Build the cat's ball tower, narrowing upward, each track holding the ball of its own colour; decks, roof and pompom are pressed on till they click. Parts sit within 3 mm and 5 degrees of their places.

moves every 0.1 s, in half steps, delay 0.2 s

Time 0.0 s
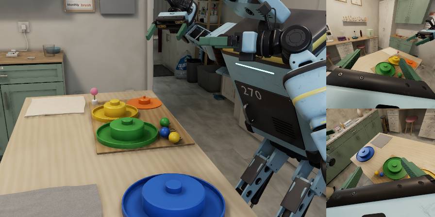C520 R497538551466549420410506542110e527543664 L528532476411507545545518587110e601588410

hold
B498502501
B494508505
B489516510
B484523514
B480528516
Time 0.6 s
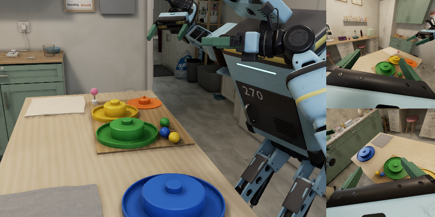C520 R499538549467549419409507541110e528543663 L531532474410508544544518588110e603588409

B478530518
B478530518
B480528517
B484523514
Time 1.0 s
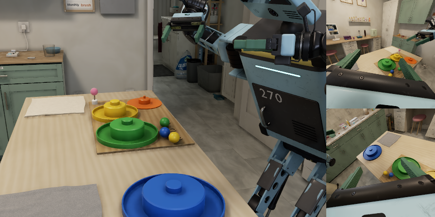C520 R514537537471549418407506537110e535543653 L550532464408507539540518590110e623588404

B489516510
B494508505
hold
hold
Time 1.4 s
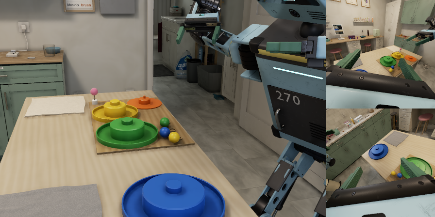C520 R525537529474549417406506534110e542543645 L563531458407507536536518591110e641588399

hold
hold
hold
hold
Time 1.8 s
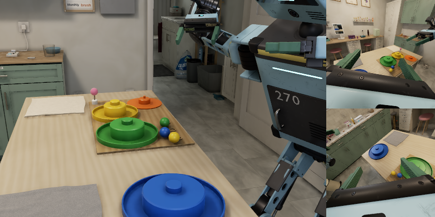C520 R524538529474549417406507533110e542543645 L563532458407508536536518591110e642588399

hold
hold
R497502499499500498500
R493508498502504493500
R487518499501508487500e484510491
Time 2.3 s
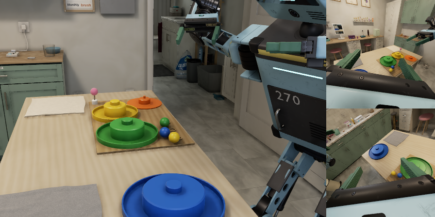C520 R525538529474549417406507533110e543543645 L563532458407507536536518591110e642588399

R482528496501510480500e479518489
R475536497503514475500e470522482
R472548493508518469500e461524476
R470558490510520464500e457522471
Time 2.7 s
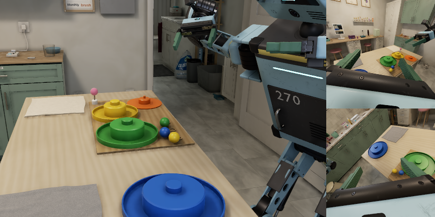C520 R521542528475553419410517539110e540545643 L563532458407507536536518591110e642588399

R469568486511524462500
R468574484515528460500
R472584483519532461500e448528451 Le502500499
R476590481523536464500e448524447
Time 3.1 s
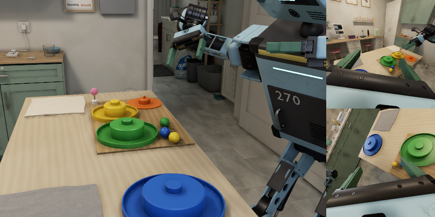C520 R514556526479566428425537555110e531550637 L563532458407507536536518591110e642588399

R480590480526538467500e447520439
R482594481529538470500e449518434
R485590484530540478500e453518432
R489584489530542484500e459512430
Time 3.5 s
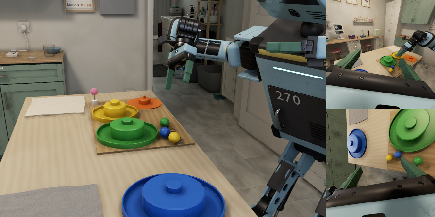C520 R509576521483583447456542579110e519556625 L563532458407507536536518591110e642588399

R490578491531542491500e462508429
R492570495532540499500e466504432
R490562497529538504500e471500434
R489550500525534510500e477498438
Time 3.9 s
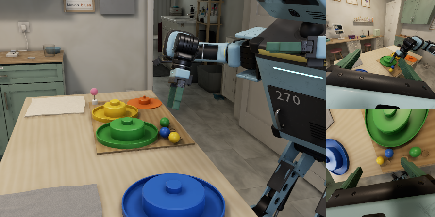C520 R506595519479594474488524596110e510559610 L563531458407507536536518591110e642588399

R490540502522532513500e481496443
R491532504518528514500e485496450
R491524504515522516500e490496457
R493516503512516515500e492496467
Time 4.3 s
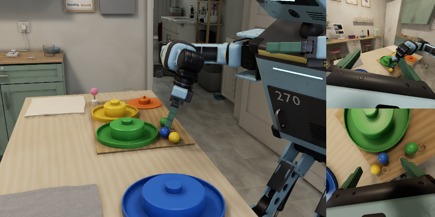C520 R504605519469595498513506599110e505559596 L563532458407507536536518591110e642588399

R494510502508512510500e495494474
R496506501505508507500
R496502501
hold
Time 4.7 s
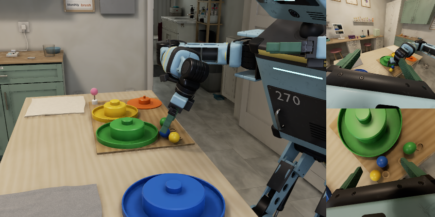C520 R503609519460591510524500597110e503558588 L563532458407507536536518591110e642588399

hold
R500502500500500500460
R497510503500500500460
R493520509500500500460
R491528510
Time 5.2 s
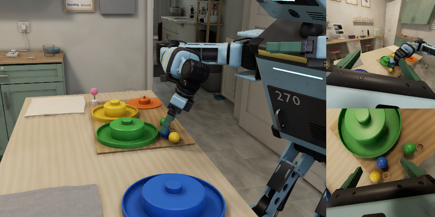C520 R502609519459591510525500597110e503558588 L563532458407507536536518591110e642588399

R491534505
R494528502500500500467
R498520501
hold
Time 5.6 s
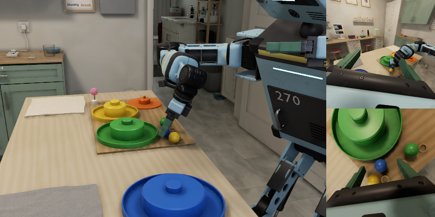C520 R500615521459591510525500597083e503561590 L563532458407507536536518591110e642588399

R500504500
hold
R500500500500500500460
R500500500500500500460
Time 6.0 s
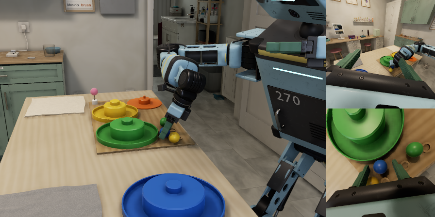C520 R500617521459591510525500597065e503562590 L563532458407507536536518591110e642588399

R500500500500500500473
hold
hold
hold
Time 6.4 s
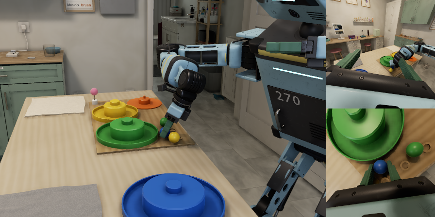C520 R500618521459591510525500597036e503562590 L563532458407507536536518591110e642588399

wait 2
R500476500
R500448500
R500420500e499460498
R499404498502498499500e499444496
R500408489501488502500e500440496
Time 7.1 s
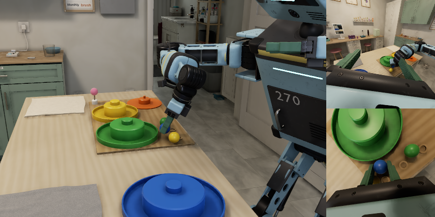C520 R500612521459591510525500597036e503560590 L563532458407507536536518591110e642588399

R502424482501476502500e502452499
R503442473501470502500e500468496
R503460467501466502500e500478487
R504474460500464504500
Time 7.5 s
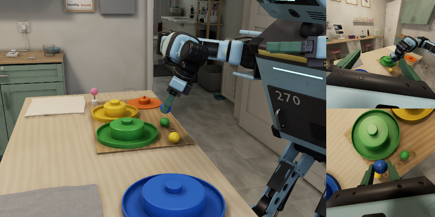C520 R500593519458590507515500599036e503548590 L563531458407507536536518591110e642588399

R507484455500464504500
R507496450499464503500
R507506450499466503500
R507512450499466503500
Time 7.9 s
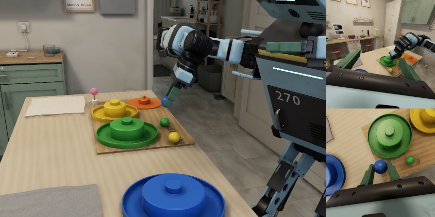C520 R502586510455589495489499599036e503545586 L563532458407507536536518591110e642588399

R507514450499464503500
R510516452497464503500
R510516452497464503500
R510516452497464503500
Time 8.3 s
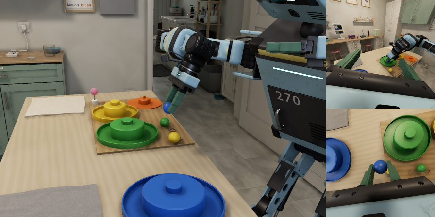C520 R503588499456588483462499593036e502546581 L563532458407507536536518591110e642588399

R510516452496464501500
R510516452496466501500
R510516453496466501500
R510516453497464503500
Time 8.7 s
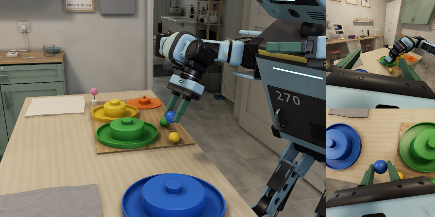C520 R505592488461587470438500579036e502549578 L563532458407507536536518591110e642588399

R510516453497464503500
R510516453498466501500
R511516451498466501500
R513518450496464501500
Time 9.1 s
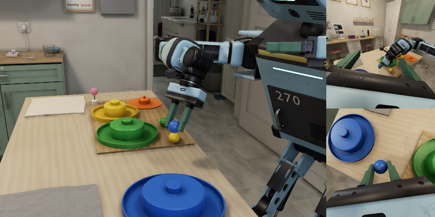C520 R508595478469586459420499559036e502553574 L563532458407507536536518591110e642588399

R513520450496466501500
R508520454496476500500
R509520460497486499500
R504512477
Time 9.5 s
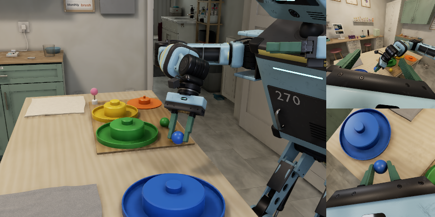C520 R510599467480585451407499536036e502556569 L563532458407507536536518591110e642588399

hold
hold
hold
hold
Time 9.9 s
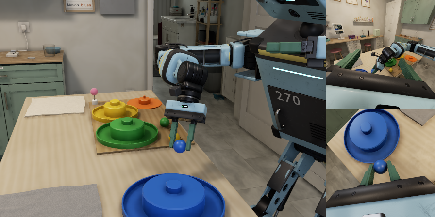C520 R511602461484584449405500530036e502558565 L563532458407507536536518591110e642588399

R505502479
R509508456e507498455
R511524438e511504438
R511540434
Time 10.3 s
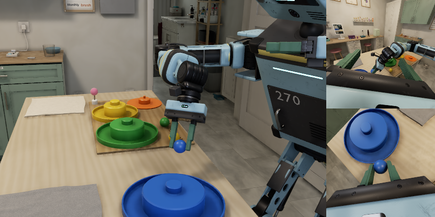C520 R512602460484584449405500530036e502558563 L563532458407507536536518591110e642588399

R508554454
R502558482
R499548498
R500530500
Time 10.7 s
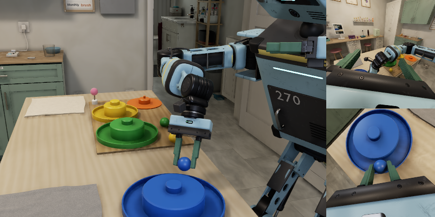C520 R514610447484585449405500530036e505561550 L563532458407507536536518591110e642588399

R500514500
hold
hold
hold
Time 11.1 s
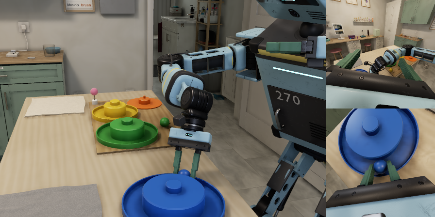C520 R514618447484584449405500530036e506566550 L563532458407507536536518591110e642588399

R500500500501500502516
hold
hold
hold
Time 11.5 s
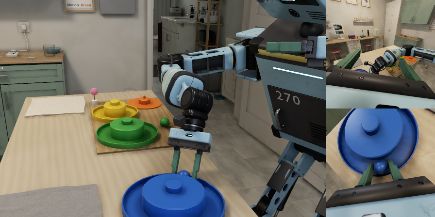C520 R514618447483584449405499530051e506566550 L563532458407507536536518591110e642588399

R501488502
R502468506
R494450524
R480442548500504500500
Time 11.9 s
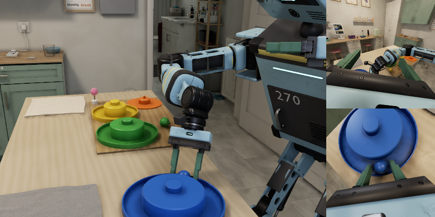C520 R514617447483584449405499530052e506565550 L563532458407507536536518591110e642588399

R465446567499508498512e485466563
R457456578501514497500e486470578
R453466584502516499500e492478580
R451474585502516499500e496486581
